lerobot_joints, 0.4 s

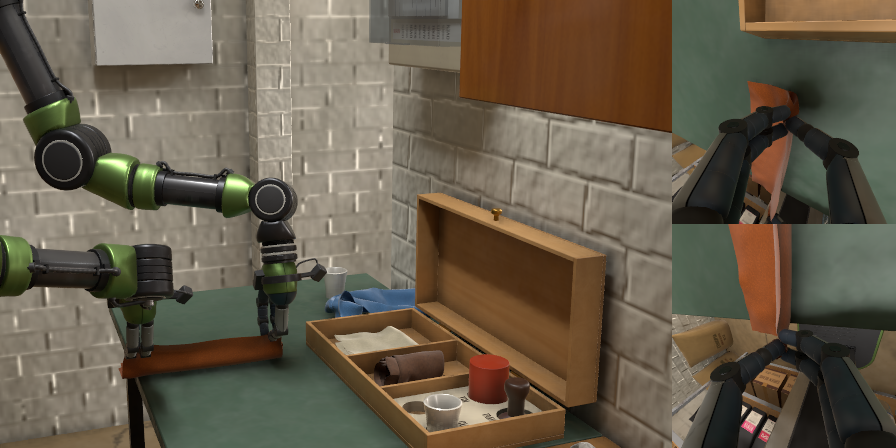R joints -24 -23 98 70 -63 86, 274 28 62, -1 43 -90, 1 -90 -43, 0, tips 0 -7 144, 12 3 146, -12 2 146. L joints -27 16 69 15 -78 115, 507 30 62, 0 40 -92, 0 -92 -40, 0, tips 0 9 145, 12 -2 145, -12 -1 146. Torso joints 772. Base. Camera 101 -1365 586, 34 91 -23, 94 -35 0
{"right_j1.pos": -24.4, "right_j2.pos": -22.6, "right_j3.pos": 98.5, "right_j4.pos": 69.6, "right_j5.pos": -62.7, "right_j6.pos": 86.3, "right_grip.pos": 0, "right_thumb_x.pos": 0.0, "right_thumb_y.pos": -7.4, "right_thumb_z.pos": 143.9, "right_index_x.pos": 11.5, "right_index_y.pos": 3.1, "right_index_z.pos": 145.7, "right_middle_x.pos": -11.5, "right_middle_y.pos": 1.6, "right_middle_z.pos": 145.8, "left_j1.pos": -26.9, "left_j2.pos": 16.0, "left_j3.pos": 68.9, "left_j4.pos": 14.9, "left_j5.pos": -77.6, "left_j6.pos": 114.9, "left_grip.pos": 0, "left_thumb_x.pos": 0.0, "left_thumb_y.pos": 9.2, "left_thumb_z.pos": 144.6, "left_index_x.pos": 11.5, "left_index_y.pos": -1.9, "left_index_z.pos": 145.0, "left_middle_x.pos": -11.5, "left_middle_y.pos": -1.5, "left_middle_z.pos": 146.2, "t1.pos": 771.8, "forward.pos": 0.0, "left.pos": 0.0, "turn_left.pos": 0.0}

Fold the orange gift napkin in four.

{"right_j1.pos": -10.5, "right_j2.pos": -21.4, "right_j3.pos": 88.3, "right_j4.pos": 77.7, "right_j5.pos": -74.4, "right_j6.pos": 70.0, "right_grip.pos": 0, "right_thumb_x.pos": 0.0, "right_thumb_y.pos": 13.4, "right_thumb_z.pos": 132.4, "right_index_x.pos": 11.5, "right_index_y.pos": -14.0, "right_index_z.pos": 136.6, "right_middle_x.pos": -11.5, "right_middle_y.pos": -15.9, "right_middle_z.pos": 135.7, "left_j1.pos": -32.7, "left_j2.pos": 23.6, "left_j3.pos": 51.7, "left_j4.pos": 8.9, "left_j5.pos": -69.9, "left_j6.pos": 120.5, "left_grip.pos": 0, "left_thumb_x.pos": 0.0, "left_thumb_y.pos": -14.2, "left_thumb_z.pos": 131.4, "left_index_x.pos": 11.5, "left_index_y.pos": 14.1, "left_index_z.pos": 136.1, "left_middle_x.pos": -11.5, "left_middle_y.pos": 17.2, "left_middle_z.pos": 135.6, "t1.pos": 771.8, "forward.pos": 0.1, "left.pos": -0.1, "turn_left.pos": 0.0}
